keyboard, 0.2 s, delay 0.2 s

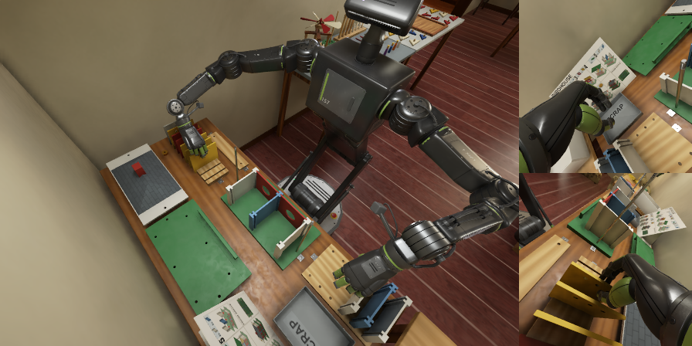R -238 830 690, 2 100 -1, 65 -2 -76, 17, tips 15 31 124, 24 63 125, 6 63 125, -10 40 66, -21 39 59. L 252 649 130, 0 100 1, 90 0 43, 20, tips 15 -29 125, 23 -65 125, 6 -64 125, -10 -40 66, -22 -39 60. Base. Camera 939, 3 82 57, 100 -4 0

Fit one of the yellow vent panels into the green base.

R> x10 thumb 0 5 0 index 0 -5 0 middle 0 -5 0
